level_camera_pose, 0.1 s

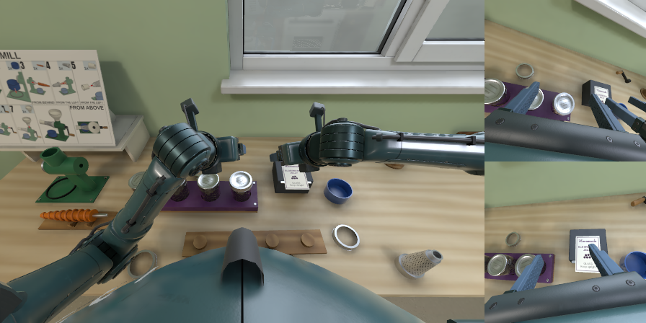R 129 359 359, -15 76 64, 98 2 21, 84. L -48 323 336, 17 69 71, 98 -18 -6, 92. Base. Head 0 47. Camera 564, 0 73 68, 100 0 0
R532590340485576564598502521084 L488581334517569571598482494092 B500500500 E500500

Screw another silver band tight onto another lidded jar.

R533589340485574565597500523084 L480577343515578561598480502092 E501500
